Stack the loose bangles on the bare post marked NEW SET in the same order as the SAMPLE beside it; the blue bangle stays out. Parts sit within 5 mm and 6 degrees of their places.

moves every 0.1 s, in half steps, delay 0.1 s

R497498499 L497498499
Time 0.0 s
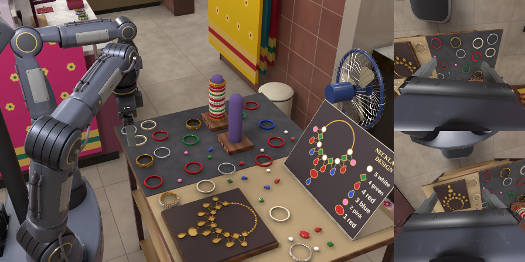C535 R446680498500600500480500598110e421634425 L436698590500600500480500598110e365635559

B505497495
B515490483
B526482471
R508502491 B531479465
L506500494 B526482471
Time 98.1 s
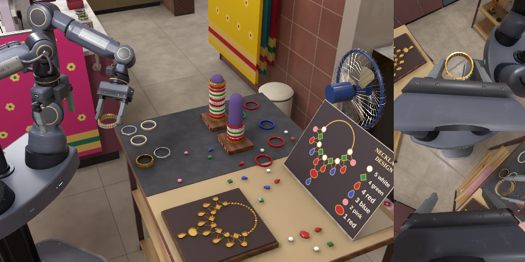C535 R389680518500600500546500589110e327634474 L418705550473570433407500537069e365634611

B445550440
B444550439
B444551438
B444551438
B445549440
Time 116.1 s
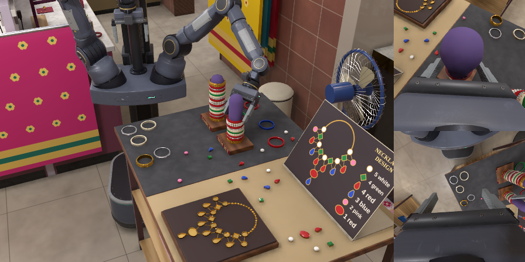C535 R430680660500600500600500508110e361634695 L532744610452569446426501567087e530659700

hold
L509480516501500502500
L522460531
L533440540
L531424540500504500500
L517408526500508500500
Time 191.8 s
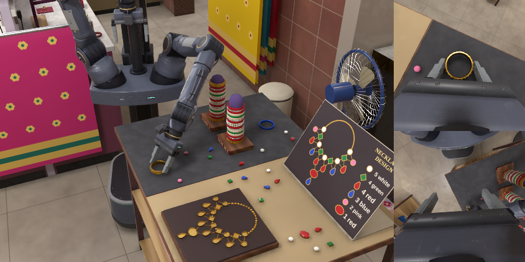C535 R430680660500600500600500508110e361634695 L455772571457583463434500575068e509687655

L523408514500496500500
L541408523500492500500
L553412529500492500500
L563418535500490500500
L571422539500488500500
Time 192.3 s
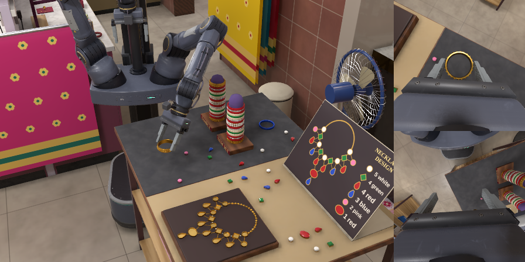C535 R430680660500600500600500508110e361634695 L465749576460583460430501571068e513672665

L574430542502488499500e533458565
L580432542501486502500
L580440542501486502500
L581442544500484500500
L581444544500484500500
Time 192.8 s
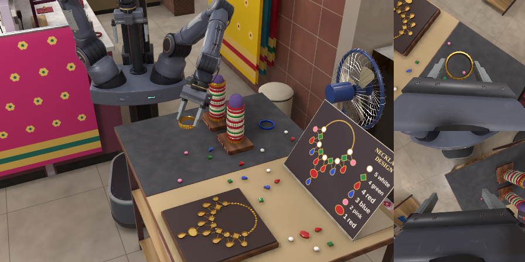C535 R430680660500600500600500508110e361634695 L487731587465583456421500562068e521659684

L583446545502486499500
L586450547502486499500
L586450547500486500500e504478560
L586454548500488500500e505484555
L588458548500490500500
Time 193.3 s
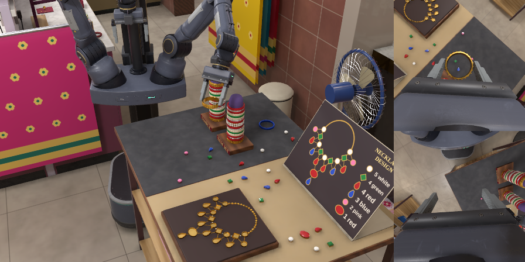C535 R430680660500600500600500508110e361634695 L510717599472583451413500550068e522650702

L583466545500494500500
L579474545499494498500
L561488535
L544498526500498500500
L523502514
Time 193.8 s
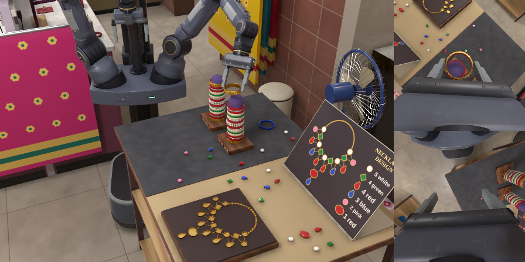C535 R430680660500600500600500508110e361634695 L530711610475583450411500545068e522647713

hold
hold
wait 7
L497498503
hold
hold
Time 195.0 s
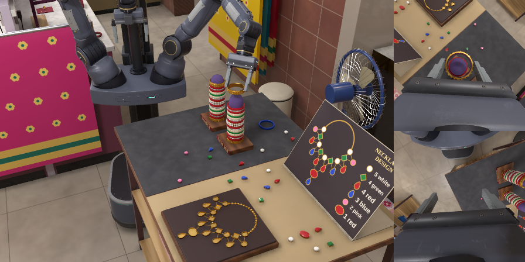C535 R430680660500600500600500508110e361634695 L532711611475583450411500545068e523648713

hold
L498512501
L498528501502498499500
L499536503
L497536503
L497538503
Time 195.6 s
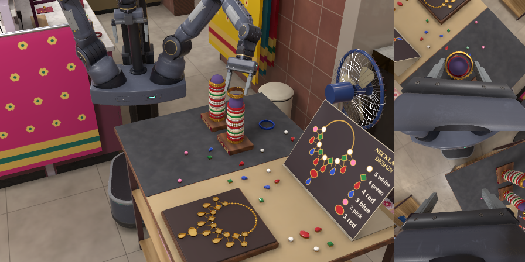C535 R430680660500600500600500508110e361634695 L532717610475583450410500544068e524649712

L498538501e516514497
L499532503
L499524503499500498519
L497512503
hold
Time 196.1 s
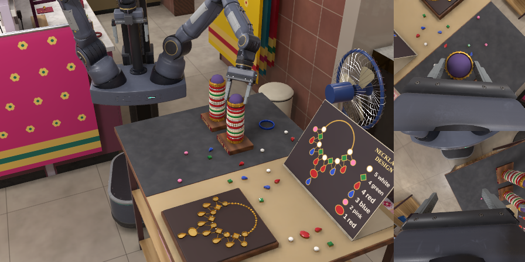C535 R430680660500600500600500508110e361634695 L532726611476583450410500544068e527651711

hold
L498498501
hold
hold
hold
L504476513
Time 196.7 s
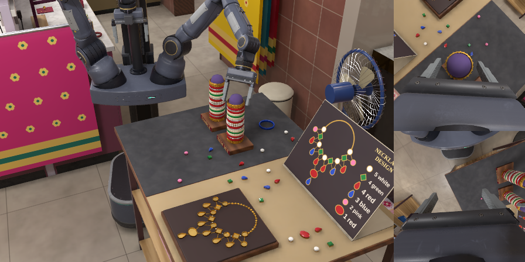C535 R430680660500600500600500508110e361634695 L532727611476583450410500544087e527651711

L511454530
L519434547
L525426559
L530426568
L530434570501502502500
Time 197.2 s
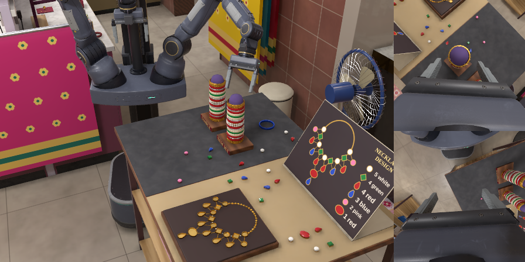C535 R430680660500600500600500508110e361634695 L537715619476583450410501544087e521645719

L527446561
L521458548
L510478526
hold
hold
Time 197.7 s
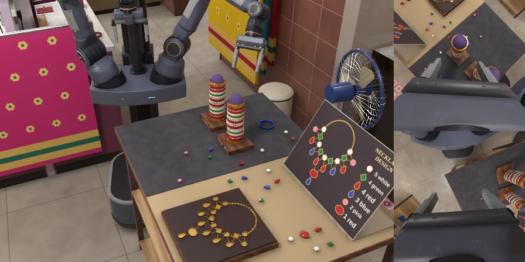C535 R430680660500600500600500508110e361634695 L543702633475583450410500545087e513640725

L496498501
hold
hold
hold
hold
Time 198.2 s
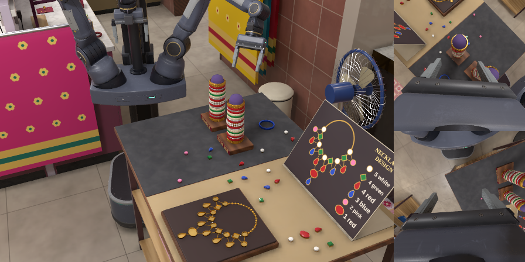C535 R430680660500600500600500508110e361634695 L543702633475583450411500545087e513640725

hold
hold
hold
hold
hold
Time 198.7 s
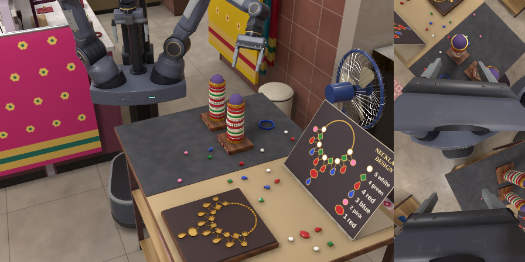C535 R430680660500600500600500508110e361634695 L543702633475583450411500545087e513640725

done
